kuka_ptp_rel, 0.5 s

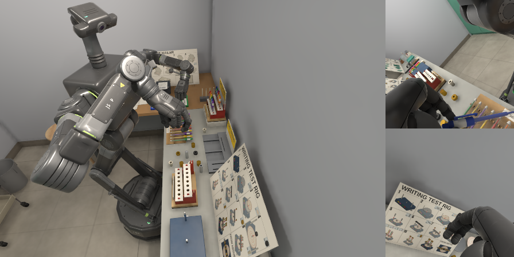R joints 104 57 -64 121 82 -101 61, 397 -221 488, 0 -1 -100, 100 1 0, 43, tips 15 18 124, 24 76 126, 6 76 126, -10 40 66, -21 39 59. L joints -38 68 28 122 116 -76 -79, 221 302 202, -1 -20 -98, 5 98 -20, 1, tips 15 -36 124, 16 -59 125, 7 -45 63, -10 -42 57, -22 -41 51. Torso joints 385. Base. Camera 599 -689 928, -21 71 -67, 97 25 -4

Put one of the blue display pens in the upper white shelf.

R: PTP_REL {A1 0.06, A2 -0.06, A3 0.01, A4 -0.04, A5 0.03, A6 -0.06, A7 0.01}
L: PTP_REL {A1 29.41, A2 8.67, A3 -32.88, A4 4.84, A5 -1.50, A6 15.05, A7 5.19}
L: GRIP(0.0)
L: SET_ring({ring_x -0.4, ring_y -1.2, ring_z -1.0})
L: SET_little({little_x -0.3, little_y -1.0, little_z -0.9})
